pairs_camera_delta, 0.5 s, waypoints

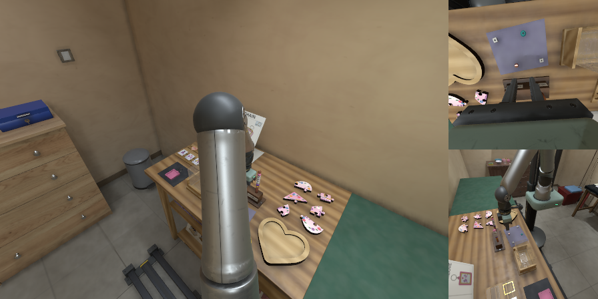R 72 170 847, 0 80 60, -75 -40 53, 25. Base. Camera 759, 0 -80 -60

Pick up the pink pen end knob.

position x=+9 y=+75 z=+29 rotation rx=-0.1 ry=+0.0 rz=+0.1 | base forward=-1 left=+0 turn_left=+0.0
